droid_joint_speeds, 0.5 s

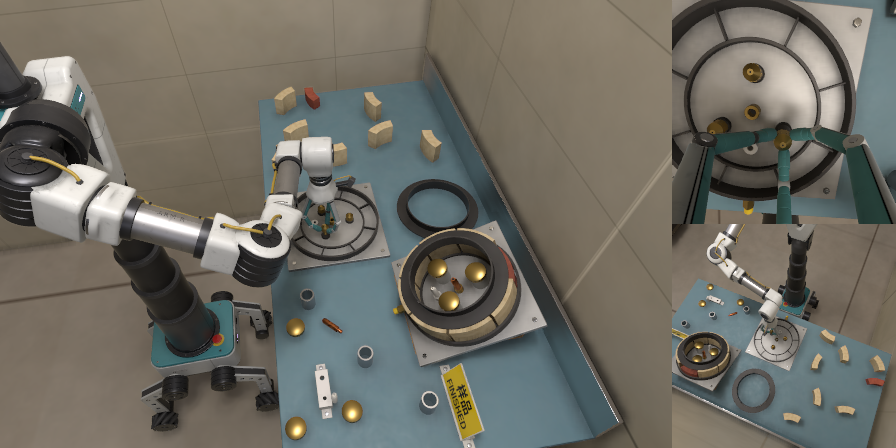R joints 67 20 -96 97 66 -80 -164, 520 18 56, 0 0 -100, -44 -90 0, 19, tips 0 -17 198, 12 7 199, -14 8 199. Torso joints 486. Base. Camera 448 -791 1086, 8 62 -78, 98 -18 -4

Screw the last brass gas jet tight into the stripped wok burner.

[0.00, 0.00, 0.00, -0.01, 0.01, 0.00, -0.01, 0.98, 0.000, 0.000, 0.000, 0.000, 0.000, 0.000, 0.000, 0.000, 0.000, 0.000, 0.000, 0.000, 0.000]
